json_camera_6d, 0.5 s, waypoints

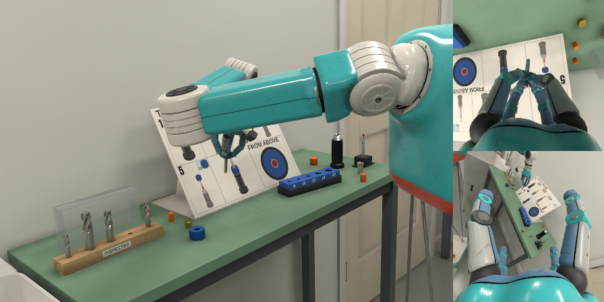R 684 -198 1303, -97 24 0, -3 -12 99, 126, tips 0 -73 123, 72 0 123, 0 72 123, -72 0 123. L -2 6 1284, -14 82 56, -25 51 -82, 1, tips 0 3 122, 7 0 122, 0 -11 124, -5 0 123. Base. Camera 493, -6 -96 -26
{"right": {"position": [0.684, -0.198, 1.303], "rotation": [-0.233, -0.965, -0.123, -0.032, -0.119, 0.992], "gripper": 0.126, "thumb": [0.000, -0.073, 0.123], "index": [0.072, 0.000, 0.123], "middle": [0.000, 0.072, 0.123], "ring": [-0.072, 0.000, 0.123]}, "left": {"position": [-0.002, 0.006, 1.284], "rotation": [0.958, 0.255, -0.135, -0.252, 0.513, -0.820], "gripper": 0.001, "thumb": [0.000, 0.003, 0.122], "index": [0.007, 0.000, 0.122], "middle": [0.000, -0.011, 0.124], "ring": [-0.005, 0.000, 0.123]}, "base": [0.000, 0.000, 0.000]}

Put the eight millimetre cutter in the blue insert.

{"right": {"position": [0.684, -0.198, 1.303], "rotation": [-0.233, -0.965, -0.123, -0.033, -0.119, 0.992], "gripper": 0.126, "thumb": [0.000, -0.073, 0.123], "index": [0.072, 0.000, 0.123], "middle": [0.000, 0.072, 0.123], "ring": [-0.072, 0.000, 0.123]}, "left": {"position": [0.107, 0.009, 1.349], "rotation": [0.963, 0.233, -0.134, -0.237, 0.503, -0.831], "gripper": 0.000, "thumb": [0.001, -0.021, 0.103], "index": [-0.023, -0.002, 0.096], "middle": [0.001, 0.028, 0.088], "ring": [0.028, -0.002, 0.092]}, "base": [0.000, 0.000, 0.001]}
